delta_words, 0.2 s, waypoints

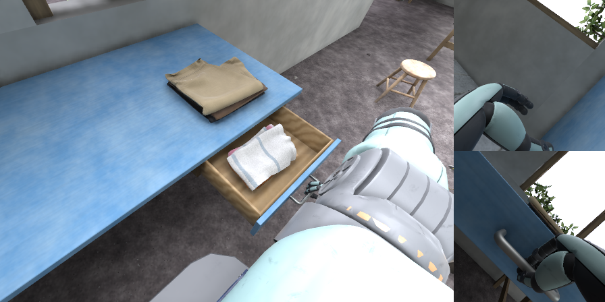R 334 654 320, -37 85 38, -59 -53 61, 0, tips 13 36 103, 19 42 105, 4 39 103. L -522 370 65, -48 71 52, 48 71 -52, 54, tips 13 -6 105, 18 -73 105, 3 -73 105. Base. Head -43 49. Camera 1358, 7 81 59, 100 -9 0

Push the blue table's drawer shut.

R left 15 up 1 away 16 tipaway 0t503520490i498486493m500498499 L right 0 tipaway 0 close 1t500500500i500500500m500500500
